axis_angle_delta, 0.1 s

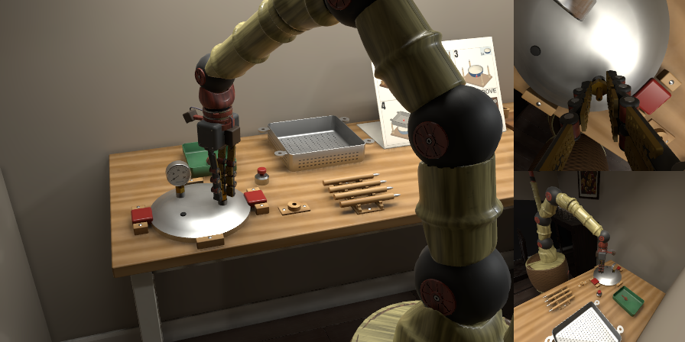R 545 -268 74, 1 0 -100, -19 -98 0, 19. Base. Camera 87 630 664, 34 -81 -48, -93 -37 -2

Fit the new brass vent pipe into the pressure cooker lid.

position: 0.0 0.0 -0.2; rotation: -0.05 -0.15 -0.99 2.7; gripper: 1.0
base: 0.0 0.0 0.0
